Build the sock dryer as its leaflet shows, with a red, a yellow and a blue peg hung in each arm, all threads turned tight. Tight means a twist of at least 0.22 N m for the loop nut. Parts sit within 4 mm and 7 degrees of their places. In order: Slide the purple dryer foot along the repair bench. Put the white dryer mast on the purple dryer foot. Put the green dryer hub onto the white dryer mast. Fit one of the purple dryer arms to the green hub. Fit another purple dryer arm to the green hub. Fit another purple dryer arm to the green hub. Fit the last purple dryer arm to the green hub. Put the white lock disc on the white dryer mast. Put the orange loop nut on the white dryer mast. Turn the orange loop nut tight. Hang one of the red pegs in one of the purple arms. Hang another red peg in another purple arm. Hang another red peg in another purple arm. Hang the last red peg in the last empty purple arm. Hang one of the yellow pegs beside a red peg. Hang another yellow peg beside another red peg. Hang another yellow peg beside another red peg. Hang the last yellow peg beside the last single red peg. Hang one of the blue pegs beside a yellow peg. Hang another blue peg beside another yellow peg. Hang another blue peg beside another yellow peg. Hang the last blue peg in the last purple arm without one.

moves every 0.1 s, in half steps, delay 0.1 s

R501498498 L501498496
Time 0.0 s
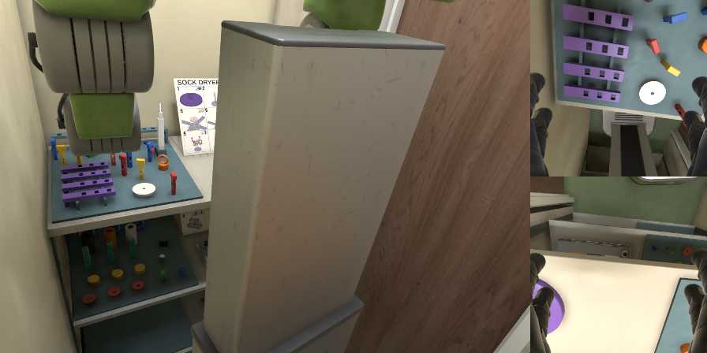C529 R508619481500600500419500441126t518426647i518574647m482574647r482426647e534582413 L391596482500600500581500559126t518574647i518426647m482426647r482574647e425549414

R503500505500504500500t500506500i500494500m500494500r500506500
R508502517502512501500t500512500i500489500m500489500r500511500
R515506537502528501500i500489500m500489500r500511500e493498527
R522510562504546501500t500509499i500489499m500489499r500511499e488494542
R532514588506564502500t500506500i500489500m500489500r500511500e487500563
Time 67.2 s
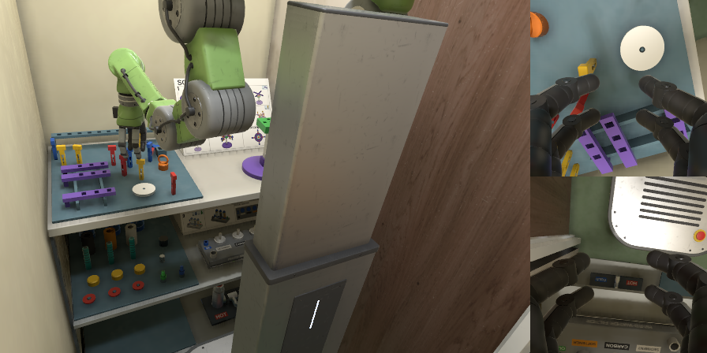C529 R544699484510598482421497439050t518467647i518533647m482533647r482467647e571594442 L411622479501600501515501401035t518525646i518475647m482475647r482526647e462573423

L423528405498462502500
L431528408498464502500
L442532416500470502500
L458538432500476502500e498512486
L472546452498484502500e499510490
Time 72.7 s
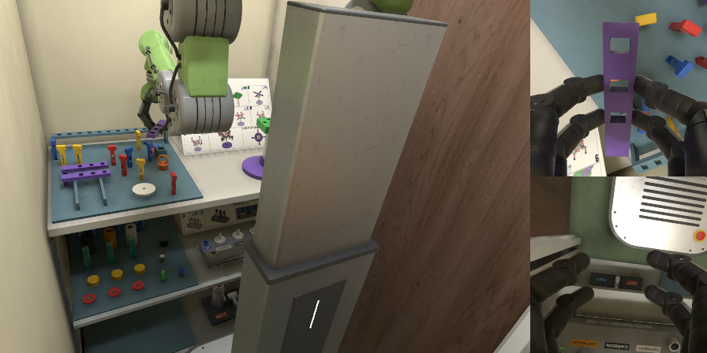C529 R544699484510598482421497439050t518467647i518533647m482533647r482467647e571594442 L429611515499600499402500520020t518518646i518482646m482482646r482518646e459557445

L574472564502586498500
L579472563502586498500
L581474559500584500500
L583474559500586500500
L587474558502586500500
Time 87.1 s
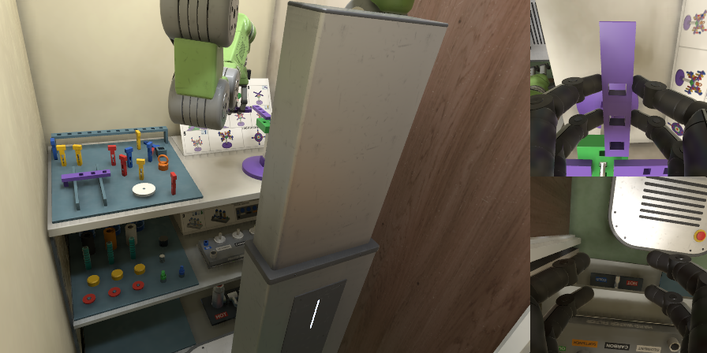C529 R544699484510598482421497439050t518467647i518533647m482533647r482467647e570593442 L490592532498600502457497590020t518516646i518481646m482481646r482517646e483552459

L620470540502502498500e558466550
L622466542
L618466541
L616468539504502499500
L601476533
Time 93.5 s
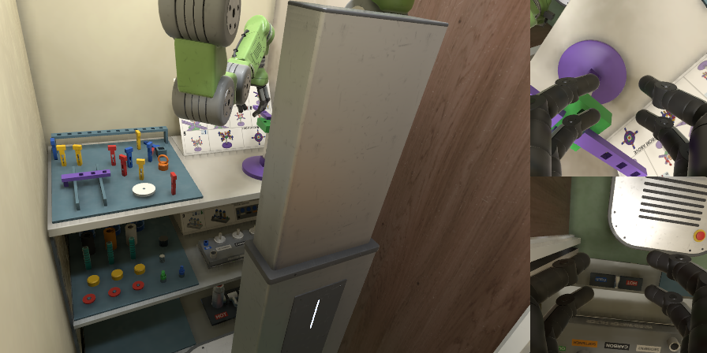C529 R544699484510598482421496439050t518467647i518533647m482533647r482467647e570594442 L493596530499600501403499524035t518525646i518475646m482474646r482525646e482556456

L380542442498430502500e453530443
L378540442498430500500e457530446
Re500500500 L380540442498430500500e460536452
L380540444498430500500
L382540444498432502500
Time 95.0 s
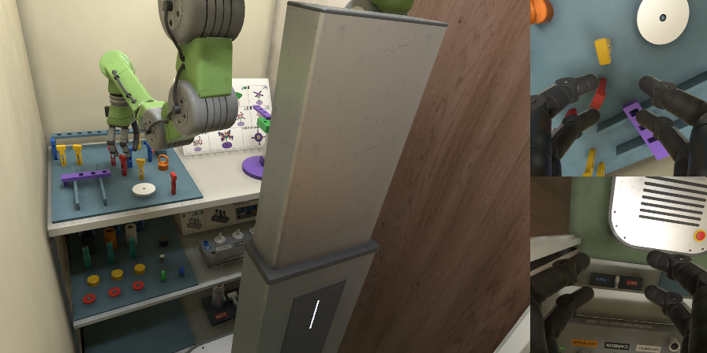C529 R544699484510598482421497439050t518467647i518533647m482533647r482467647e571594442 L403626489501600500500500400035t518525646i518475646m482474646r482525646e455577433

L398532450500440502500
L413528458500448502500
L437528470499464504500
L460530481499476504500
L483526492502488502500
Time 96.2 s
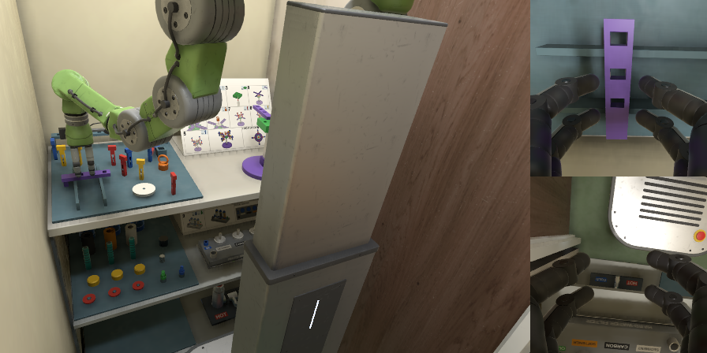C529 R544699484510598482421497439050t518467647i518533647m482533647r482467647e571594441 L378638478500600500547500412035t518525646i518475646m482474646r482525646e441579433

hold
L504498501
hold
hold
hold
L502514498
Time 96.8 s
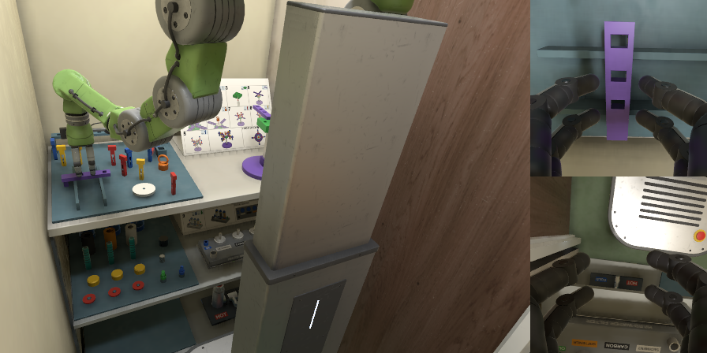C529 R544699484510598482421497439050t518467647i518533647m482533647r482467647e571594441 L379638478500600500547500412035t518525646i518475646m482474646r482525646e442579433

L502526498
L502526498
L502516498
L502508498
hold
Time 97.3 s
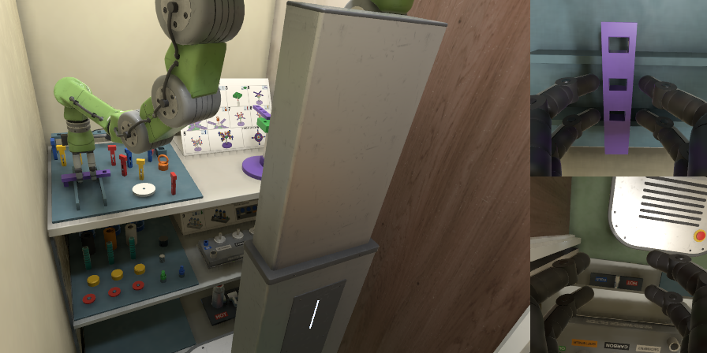C529 R543699484510598482421497439050t518467647i518533647m482533647r482467647e571594441 L379644478500600500547500412035t518525646i518475646m482474646r482525646e442580433

hold
Lt500498500i500502500m500502500r500497500
Lt500492500i500505500m500505500r500495500
Lt500496500
Lt500496500i500505500m500505500r500495500
Lt500496500i500505500m500505500r500495500
Li500505500m500505500r500495500
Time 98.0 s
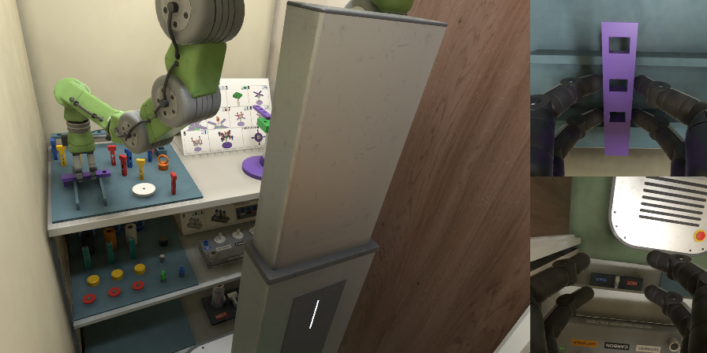C529 R544699484510598482421497439050t518467647i518533647m482533647r482467647e571594441 L379644478500600500547500412025t518520646i518479647m482479647r482520647e442580433

Lt500496499i500507498m500507498r500493498
Lt500486494i500522491m500522491r500478491
L502498500t500477489i500534482m500533482r500467482
L500488500t500479490i500531484m500531484r500470484
L504476501t500481491i500529486m500529486r500471486
L514454504500508500500r500472486
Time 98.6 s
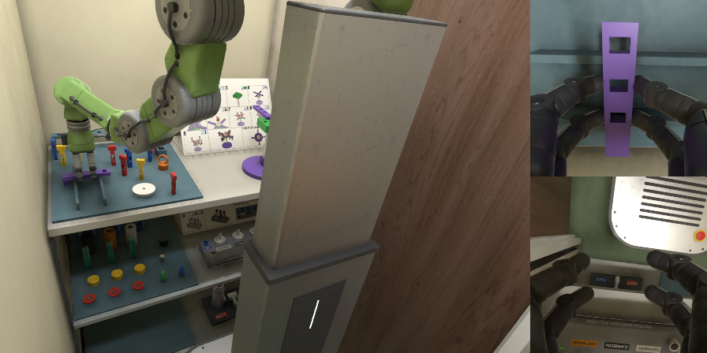C529 R543699484510598482421497439050t518467647i518533647m482533647r482467647e571594441 L379642478500600500547500412020t518517646i518482646m482482646r482518646e442580433

L529434510500520500500t500481491i500529486r500471486
L550426521500538500500i500530485r500471485
L573428532498554500500t500480490m500530485
L595440543498570500500
L609452548498582498500
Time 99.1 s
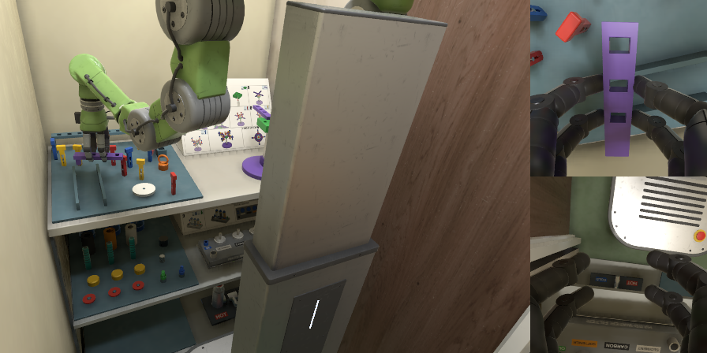C529 R544699484510598482421497439050t518467647i518533647m482533647r482467647e571594441 L394625485499600500511500401020t518517646i518482646m482482646r482518646e450577433

L614460551498586498500t500479490i500532483m500532484r500469484
L614462551498586498500t500478490i500533483m500533483r500468483
L614462551498588500500t500478489i500534482r500467482
L614462551500588500500
L616462551500588498500
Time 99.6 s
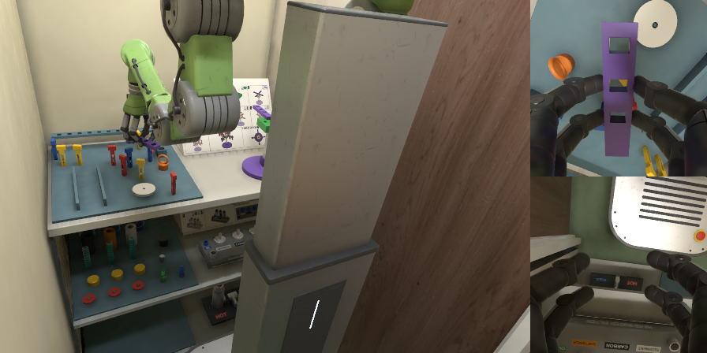C529 R544699484510598482421497439050t518467647i518533647m482533647r482467647e571594442 L420616497498600499444498417020t518517646i518482646m482482646r482517646e459574434

L617464549498588498500
L615464549498588498500
L614462551500586498500
L614462551500586498500
L613462549500586500500
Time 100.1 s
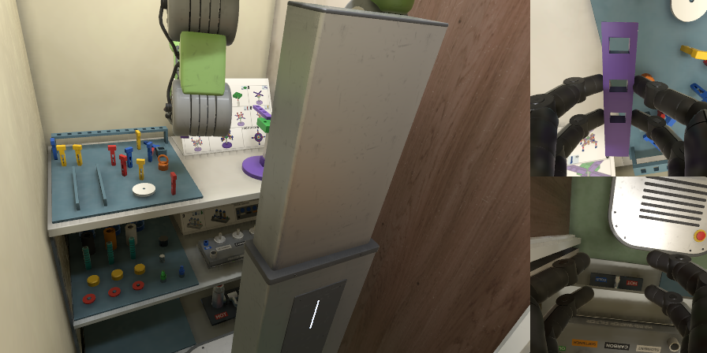C529 R544699484510598482421497439050t518467647i518533647m482533647r482467647e571594442 L453606511498600499401498489020t518517645i518482646m482482646r482517646e469565439

L615462549502586500500
L613462549502586498500
L613462549500586498500
Re500500500 L611462549500586498500e539452545
L607464546502580498500
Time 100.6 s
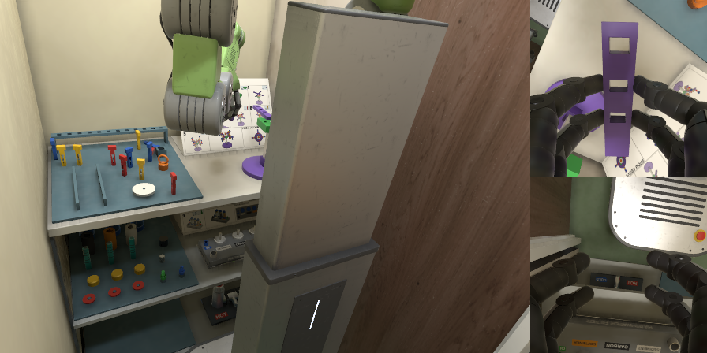C529 R544699484510598482421497439050t518467647i518533647m482533647r482467647e571594442 L482596525498600500422498563020t518517645i518482646m482482646r482517646e478554450

L596468541502572498500
L573480530502558498500
L552492521502540498500
L527506510502522498500
L510512501
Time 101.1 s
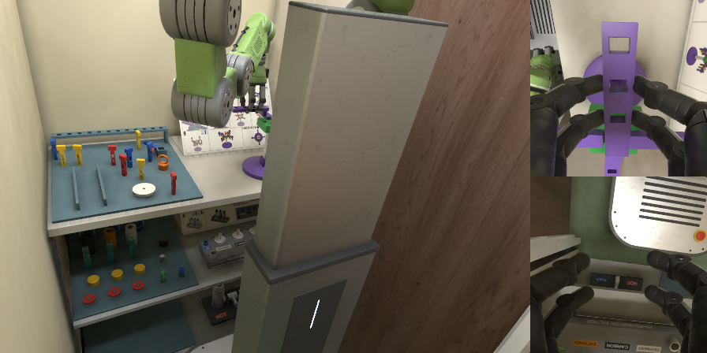C529 R544699484510598482421497439050t518467647i518533647m482533647r482467647e571594441 L500593532499600501458498591020t518517645i518482646m482482646r482517646e485548458

L498510498502502500500
L498504498502500500500
hold
hold
hold
hold
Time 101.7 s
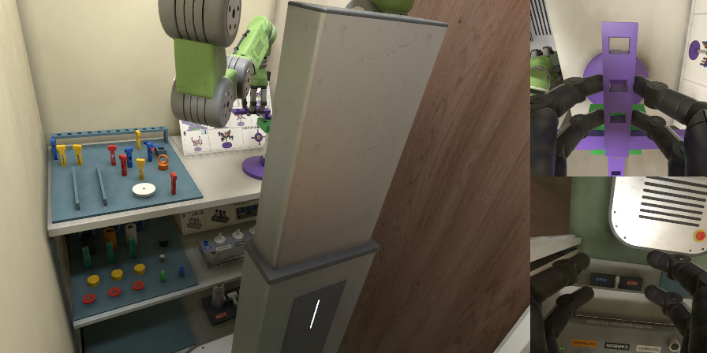C529 R544699484510598482421497439050t518467647i518533647m482533647r482467647e571594441 L500594533499600502459497591020t518517645i518482646m482482646r482517646e485550458

L497498496
hold
hold
hold
L502504500496500501500
L504510502493500505500
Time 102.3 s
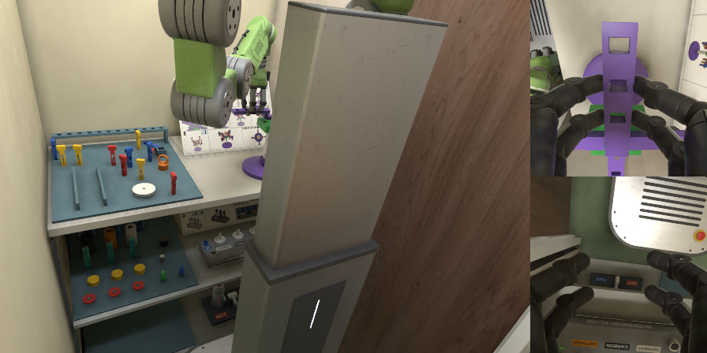C529 R544699484510598482421497439050t518467647i518533647m482533647r482467647e571594441 L500594532499600502459498591020t518517645i518482646m482482646r482517646e485550458

L504514501
L500516498
L499514496
L499512496
hold
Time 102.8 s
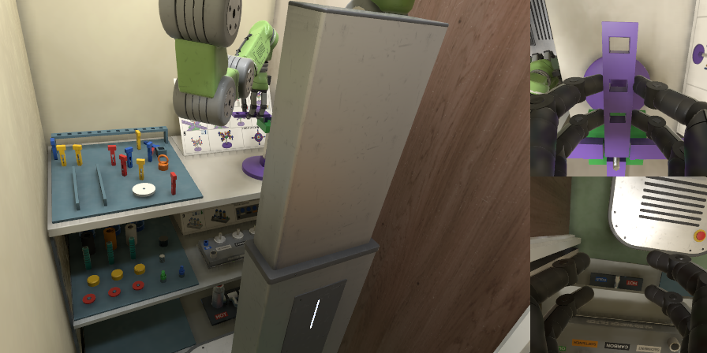C529 R544699484510598482421497439050t518467647i518533647m482533647r482467647e571594441 L500598533496600499459499591020t518517645i518482646m482482646r482517646e486551459

hold
hold
L498510498
L499518496
L499518496
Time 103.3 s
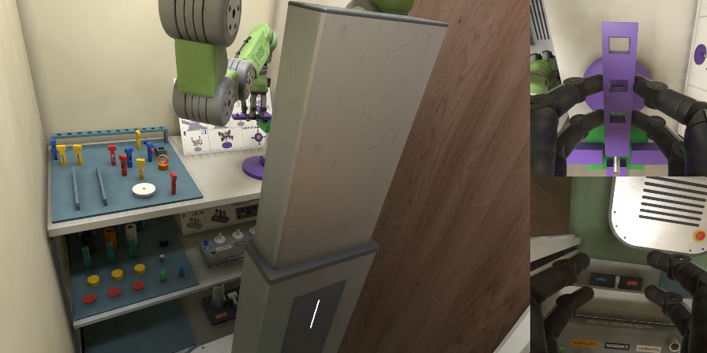C529 R544699484510598482421497439050t518467647i518533647m482533647r482467647e571594441 L500601533496600499459499591020t518517645i518482646m482482646r482517646e486552459

L499510496
L498504498
hold
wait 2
Lt500488496i500519493m500518493r500482493
Lt500499500i500501500m500501500r500499500
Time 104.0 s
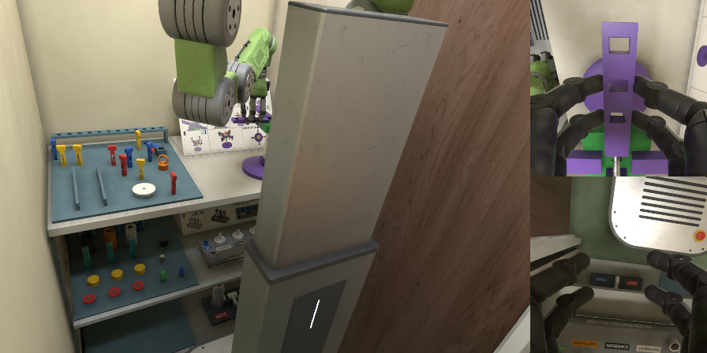C529 R544699484510598482421497439050t518467647i518533647m482533647r482467647e571594441 L500603533496600499459499591020t518517646i518482646m482482646r482517646e486553459

Lt500501500i500499500m500499500r500501500
Lt500501500i500499500m500499500r500501500
Lt500502499i500499499m500499499r500501499
Lt500502500i500498500m500498500r500502500
Lt500510500i500491500m500491500r500510500
Lt500515500i500486500m500485500r500516500
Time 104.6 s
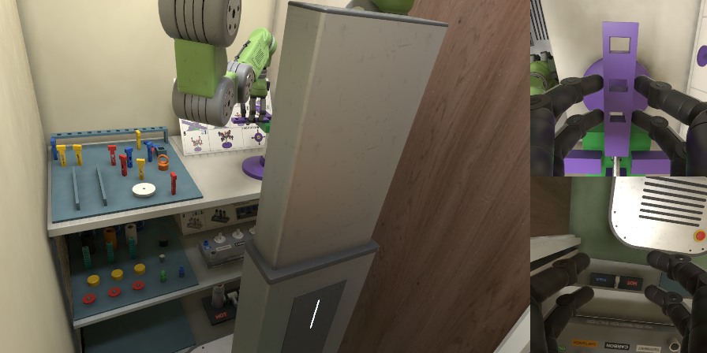C529 R544699484510598482421497439050t518467647i518533647m482533647r482467647e571594441 L500603533496600499459499591027t518521646i518478646m482478646r482521646e486553459

Lt500519500i500482500m500482500r500519500
Lt500518500i500481500m500482500r500519500
Li500487500
hold
hold
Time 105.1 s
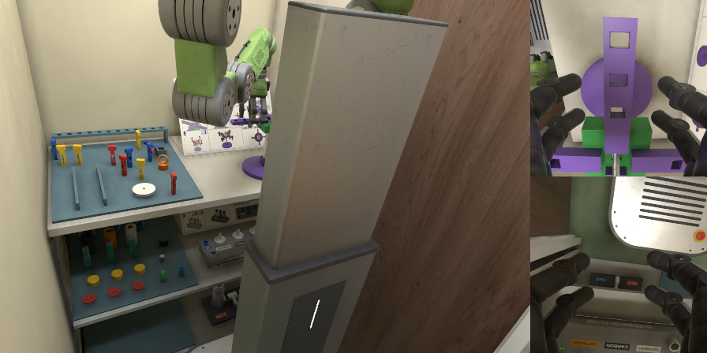C529 R544699484510598482421497439050t518467647i518533647m482533647r482467647e571594441 L500603533496600499459499591073t518545646i518456647m482456646r482544646e486553459

hold
L501494496m500499500
L501486496
L495476493
L487462488500498500500
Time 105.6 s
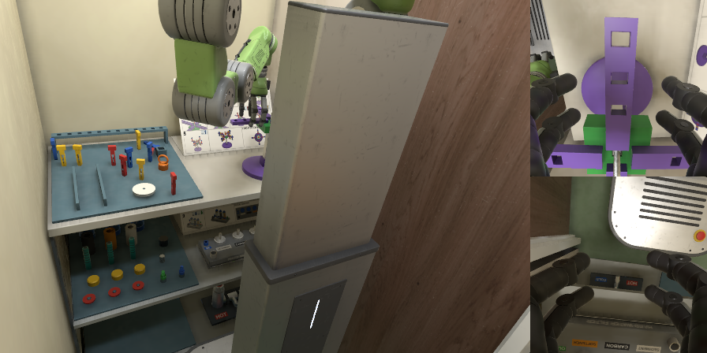C529 R544699484510598482421497439050t518467647i518533647m482533647r482467647e571594441 L500601533496600499459499591076t518546646i518455646m482455646r482546646e486552459

L473454478500494500500
L456450466500490500500
L440458452498488498500
L425470440498484498500
L414490432498480500500e465510443
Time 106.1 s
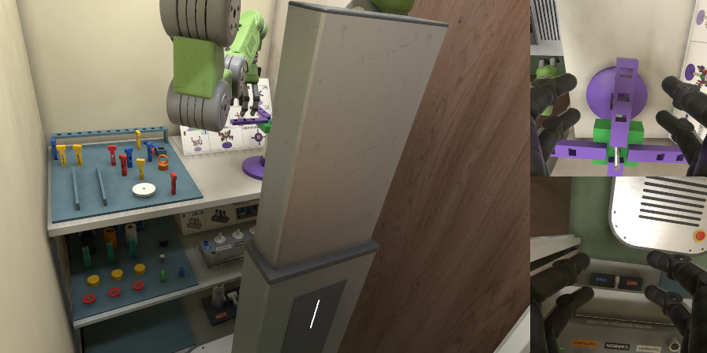C529 R544699484510598482421496439050t518467647i518533647m482533647r482467647e571594441 L488589523498600500451499587076t518546646i518455646m482454646r482546646e480548450

Re502502498 L410508430498480500500e467534441
Re500498500 L412530430498480500500e471548442
L412550430498480500500
L410564430498480500500
L412566430498480500500
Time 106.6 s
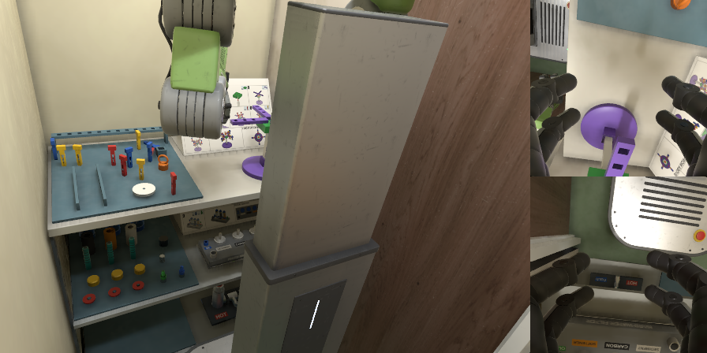C529 R544699484510598482421497439050t518467647i518533647m482533647r482467647e571594441 L467596508499600500437499578076t518546646i518455646m482454646r482546646e473557437

L412568430498480502500
L412570428500480502500e493536443
L410570428500480502500
L412568430500480500500
L416568433500480500500
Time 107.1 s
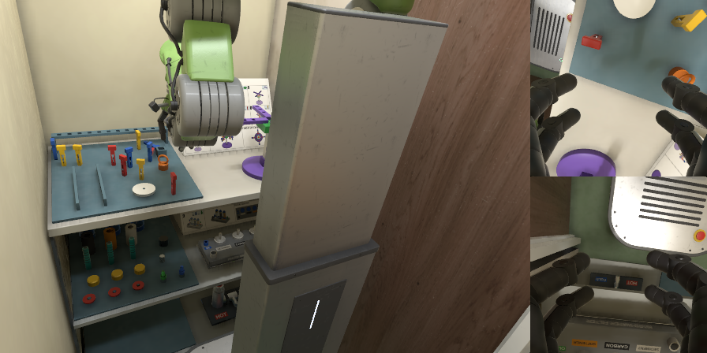C529 R544699484510598482421497439050t518467647i518533647m482533647r482467647e571594441 L441616488500600500423500564076t518546646i518455646m482454646r482546646e471570419

L420572435500482500500
L431574445500484502500
L445578457500488502500
L463574471500492502500
L480566483
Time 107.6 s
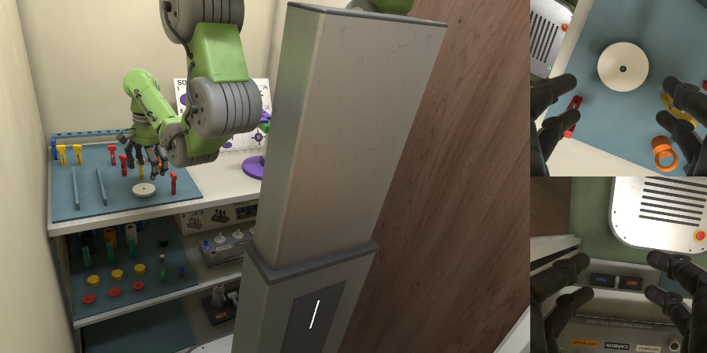C529 R544699484510598482421497439050t518467647i518533647m482533647r482467647e571594441 L425635475501600500415501553076t518546646i518455646m482454646r482546646e471578415

L493550493
L500532498
L500516500
hold
L500500498
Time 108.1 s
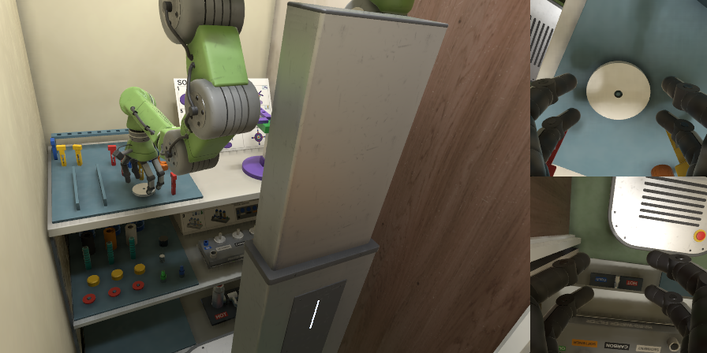C529 R544699484510598482421497439050t518467647i518533647m482533647r482467647e571594441 L423643475500600500415501553076t518546646i518455646m482454646r482546646e471580414

hold
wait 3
L502500500
hold
hold
L502500498500498500500
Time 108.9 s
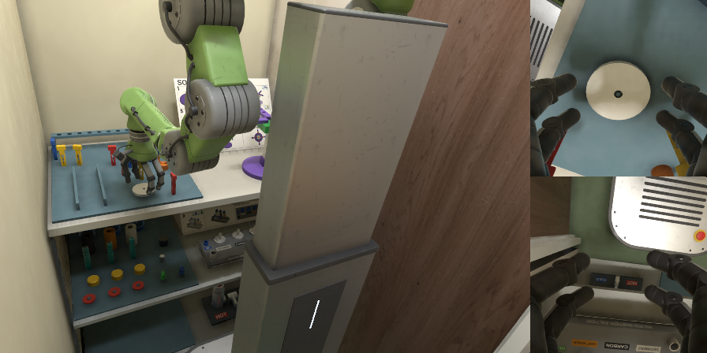C529 R544699484510598482421497439050t518467647i518533647m482533647r482467647e571594441 L423644475500600500415500553076t518546646i518455646m482454646r482546646e471581414

hold
hold
L502512500
L502524502
L502526502
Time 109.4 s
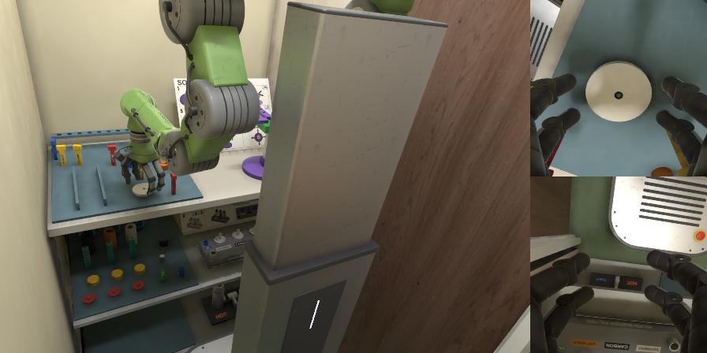C529 R544699484510598482421497439050t518467647i518533647m482533647r482467647e571594441 L424646475500600499415501552076t518546646i518455646m482454646r482546646e471581414

L500516500
L500508498
hold
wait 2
Lt500494500i500506500m500506500r500494500
Lt500488500i500511500m500512500r500488500
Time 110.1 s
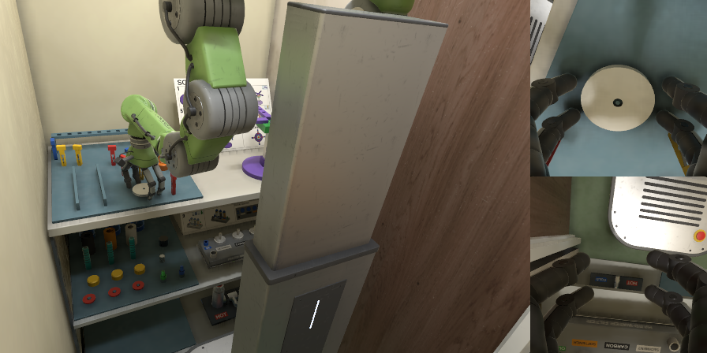C529 R544699484510598482421497439050t518467647i518533647m482533647r482467647e571594441 L424649475500600500415500552076t518546646i518455646m482454646r482546646e471582415

Lt500488500i500512500m500512500r500488500
Li500507500m500507500r500492500
Lt500493499i500511498m500511498r500489498
Lt500484497i500525494m500524494r500475494
Lt500474492i500539486m500537486r500462486
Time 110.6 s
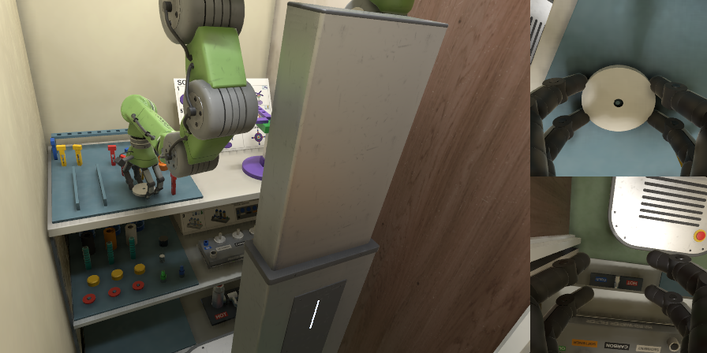C529 R544699484510598482421497439050t518467647i518533647m482533647r482467647e571594441 L424649475500600500415500552052t518533646i518465646m482467646r482535646e471582415

Lt500473491i500540485m500537486r500460485
L502494498t500476492i500538486m500534488r500462486
L502486498t499478493i500534488m500530490r500465488
L502470500t499480494i500532490m500529491r500468490
L502452500500502500500t499481494i500530490m500527491r500469490
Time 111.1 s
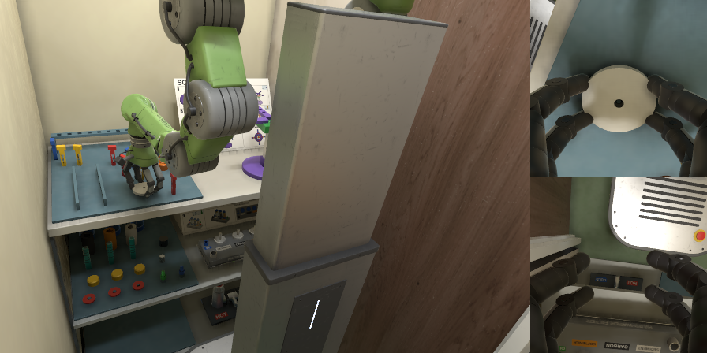C529 R544699484510598482421497439050t518467647i518533647m482533647r482467647e571594441 L424647475500600500415500552048t519531646i518467646m482469645r482533646e471581414

L511430506500508500500t499482495i500529491m500527492r500470491
L524412515500518500500m500526492r500471491
L545402528500530500500t499483495r500471492
L565406541498544498500
L582416551498556498500
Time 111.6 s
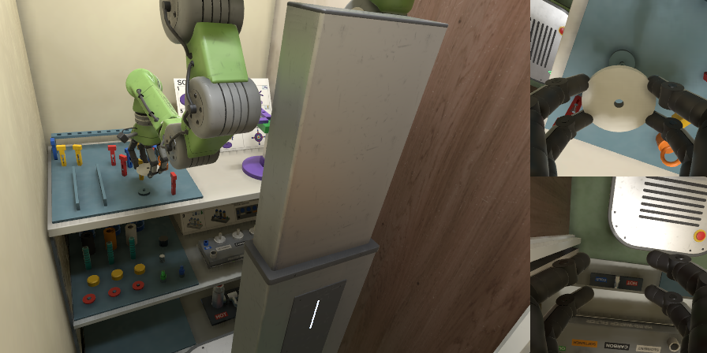C529 R544699484510598482421497439050t518467647i518533647m482533647r482467647e571594441 L430626479499600500424499566048t519531646i518467646m482469646r482533646e471574415

L595428561498566498500
L601436563498570498500
L603442564498572498500t499482495r500470491
L603446564498572498500
L604444566498572498500e511464558
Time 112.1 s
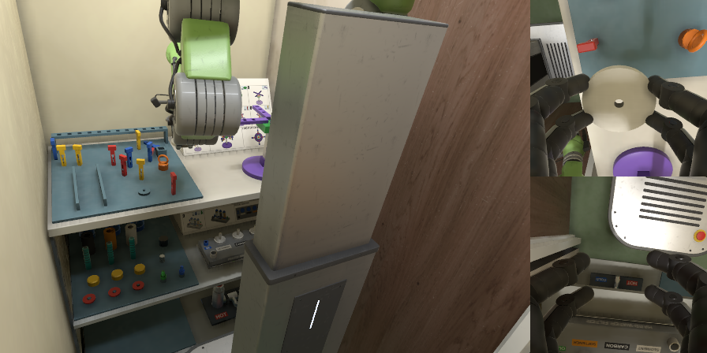C529 R544699484510598482421497439050t518467647i518533647m482533647r482467647e571594441 L455609495499600498475501597049t519532646i518467646m482469646r482533646e472564425

L604444566500572498500e516470565
L604444566500572498500e521468569
Re498498502 L603446564500570498500e527456568
L603444564500572500500
L603446562500572500500
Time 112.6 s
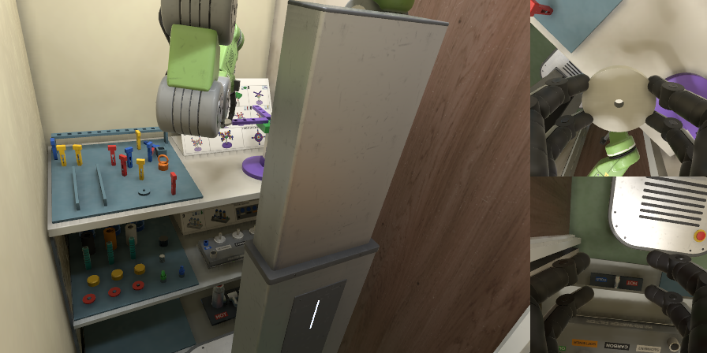C529 R544699484510598482421497439050t518467647i518533647m482533647r482467647e570594442 L482595512498600497538503592049t519532646i518467646m482469646r482533646e478553442

L603448562500570498500
L599462559500568498500
L590480554502562498500
L573502544502552498500
L554520533502538498500
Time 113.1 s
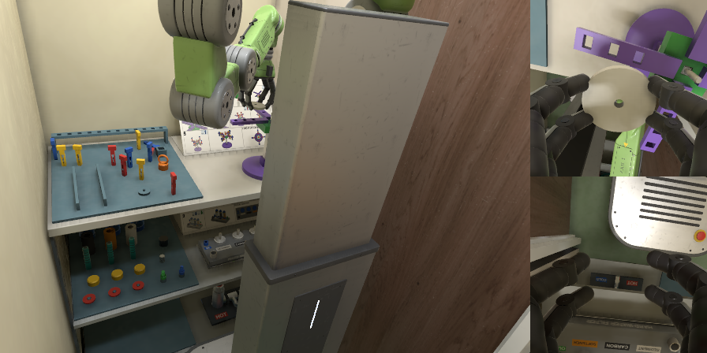C529 R544699484510598482421497439050t518467647i518533647m482533647r482467647e571594442 L507586528496600497583505555049t519532646i518467646m482469646r482533646e489542459

L534526518502524498500
L515522508502512498500
L504514501
hold
L498502498502502500500
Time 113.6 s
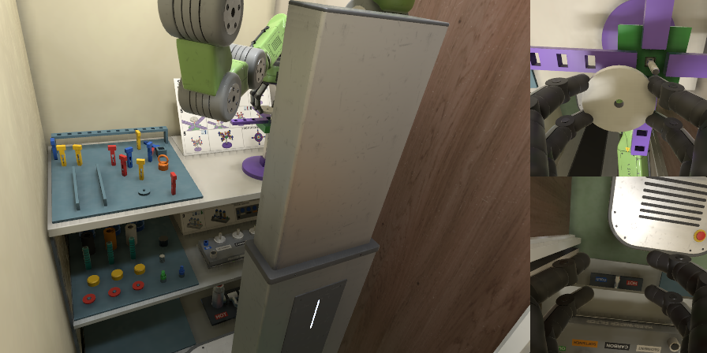C529 R544699484510598482421497439050t518467647i518533647m482533647r482467647e571594442 L513591532496600498591504542049t519532646i518467646m482469646r482533646e492544461

hold
hold
L501498496
hold
L504498502502500498500
L509500511
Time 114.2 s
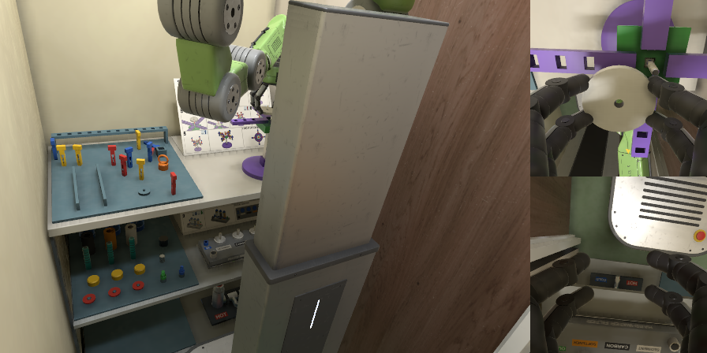C529 R544699484510598482421497439050t518467647i518533647m482533647r482467647e571594442 L513592532496600499591504541049t519532646i518467646m482469646r482533646e492545461

L513504522502498496500
L517506528
L518506529502500496500
L517506524
L510506515502500496500
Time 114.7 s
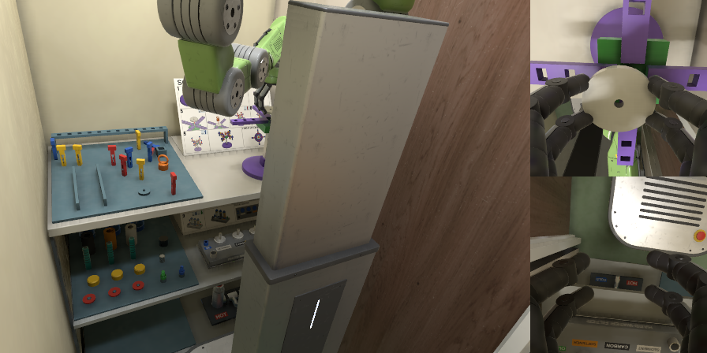C529 R544699484510598482421497439050t518467647i518533647m482533647r482467647e571594442 L518593539499600500591501541049t519532646i518467646m482469646r482533646e494544467

L505504507
L500506500
L500512498
L500514498
L500512498
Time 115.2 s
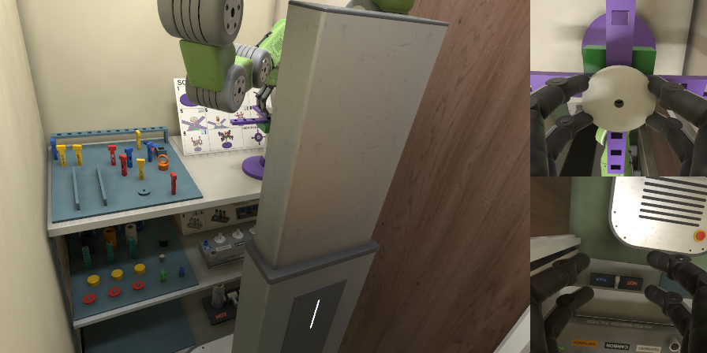C529 R544699484510598482421497439050t518467647i518533647m482533647r482467647e571594442 L519596541500600500591500541049t519532646i518467646m482469646r482533646e495545468

hold
L499502496
hold
hold
hold
hold
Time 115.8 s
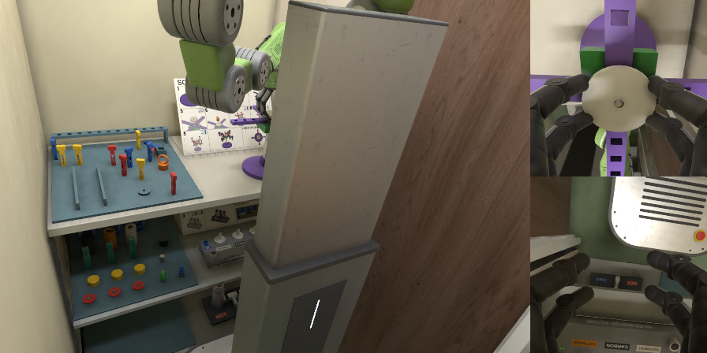C529 R544699484510598482421497439050t518467647i518533647m482533647r482467647e571594442 L519597541500600501591500541049t519532646i518467646m482469646r482533646e495546468

L499498496
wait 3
L499508496
L498516498
L498518498
L498510498
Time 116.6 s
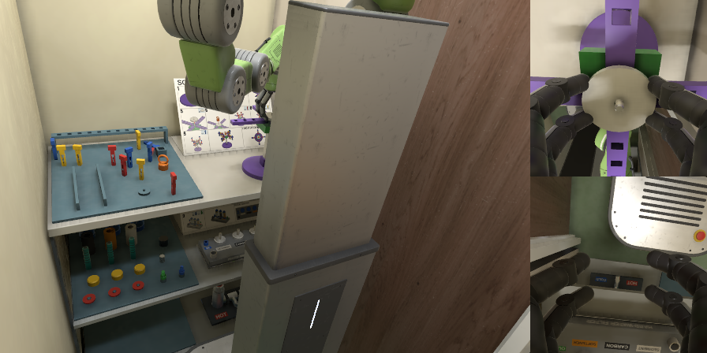C529 R544699484510598482421497439050t518467647i518533647m482533647r482467647e571594442 L519600541500600501591500541049t519532646i518467646m482469646r482533646e494547468

hold
hold
hold
L500500498500500500500
hold
